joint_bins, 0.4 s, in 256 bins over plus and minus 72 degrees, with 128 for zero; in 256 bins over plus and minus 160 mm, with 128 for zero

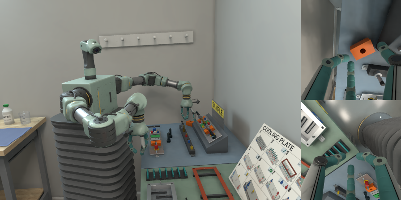R joints 83 42 -81 134 -132 119 101, 357 -159 985, 0 0 -100, -65 76 0, 30, tips 0 -22 147, 20 12 147, -20 12 147. L joints 83 75 -97 75 -115 91 -57, 439 592 904, 0 0 -100, 86 -50 0, 51, tips 0 76 147, 10 -6 147, -11 -6 147. Torso joints 400. Base. Camera 775 -1135 1502, -33 91 -25, 94 32 -6

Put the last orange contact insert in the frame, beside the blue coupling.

128 128 128 128 128 128 128 53 128 128 128 128 128 128 128 128 128 123 126 128 127 130 122 130 92 128 130 128 128 128 128 128 128 128 128 128 128 128
